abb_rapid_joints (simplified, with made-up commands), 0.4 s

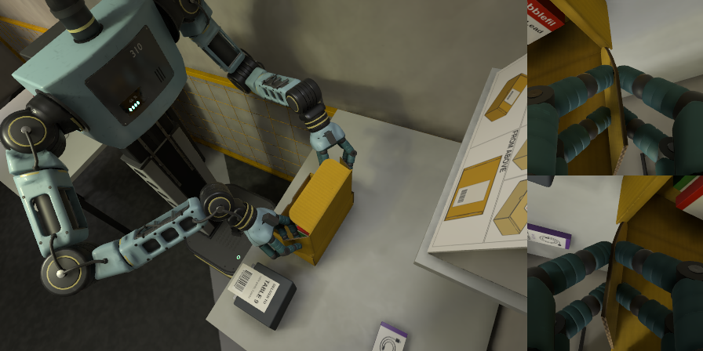R joints 47 41 -70 107 26 -64 -46, 550 -110 151, 62 14 -77, -37 92 -12, 0, tips 19 -7 128, 19 6 128, -19 6 128, -19 -6 128. L joints 15 13 -19 102 19 -73 -102, 571 133 151, 58 -25 -78, 52 84 12, 0, tips 19 6 128, 19 -7 129, -19 -8 129, -19 4 130. Torso joints 797. Base. Camera 757 -277 854, -44 36 -82, 83 52 -22
T_ROB_R: MoveAbsJ [47.5,40.9,-70.2,107.3,26.0,-64.4,-45.8], v10, fine, tool0;
T_ROB_R: g_MoveTo 0.0;
T_ROB_R: Set_thumb [18.5,-6.9,127.7];
T_ROB_R: Set_index [18.6,5.8,127.8];
T_ROB_R: Set_middle [-18.6,6.0,128.3];
T_ROB_R: Set_ring [-18.6,-6.5,128.4];
T_ROB_L: MoveAbsJ [15.4,13.2,-18.6,102.3,18.8,-73.0,-101.9], v10, fine, tool0;
T_ROB_L: g_MoveTo 0.0;
T_ROB_L: Set_thumb [18.5,5.7,128.2];
T_ROB_L: Set_index [18.6,-6.8,128.9];
T_ROB_L: Set_middle [-18.6,-8.4,129.3];
T_ROB_L: Set_ring [-18.6,3.9,129.9];
Set_torso [797.2];
Set_base [0.0,0.0,0.0];

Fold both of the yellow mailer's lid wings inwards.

T_ROB_R: MoveAbsJ [45.3,25.7,-68.4,101.5,14.3,-84.9,-16.5], v200, fine, tool0;
T_ROB_R: Set_thumb [18.5,13.1,115.6];
T_ROB_R: Set_index [18.6,-26.8,102.2];
T_ROB_R: Set_middle [-18.6,-28.0,101.3];
T_ROB_R: Set_ring [-18.6,28.4,100.6];
T_ROB_L: MoveAbsJ [12.8,0.1,-22.2,102.8,-8.3,-78.4,-70.1], v150, fine, tool0;
T_ROB_L: Set_thumb [18.5,-16.3,114.2];
T_ROB_L: Set_index [18.6,28.0,101.1];
T_ROB_L: Set_middle [-18.6,27.6,101.3];
T_ROB_L: Set_ring [-18.6,-33.6,95.7];
Set_base [-0.2,-0.1,0.0];
